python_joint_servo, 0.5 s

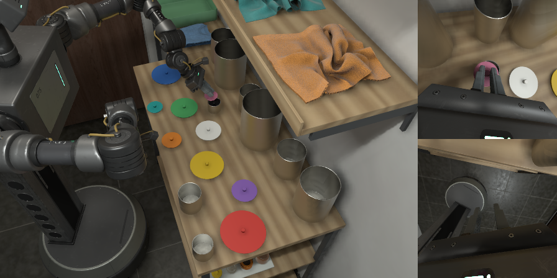R joints 101 10 -110 127 -69 -2 -21, 378 -93 121, 0 0 -100, 71 -70 0, 29. L joints 89 52 -114 108 -36 -37 -52, 614 329 93, 64 -5 -76, -8 -100 0, 13. Torso joints 762. Camera 691 -816 1207, -5 62 -78, 100 6 -1
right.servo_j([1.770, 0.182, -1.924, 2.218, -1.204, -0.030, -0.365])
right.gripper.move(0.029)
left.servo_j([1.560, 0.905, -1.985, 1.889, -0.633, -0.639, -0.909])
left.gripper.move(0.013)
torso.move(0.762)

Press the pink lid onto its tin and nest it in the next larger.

left.servo_j([1.529, 0.891, -1.988, 1.866, -0.590, -0.638, -0.951])
left.gripper.move(0.000)
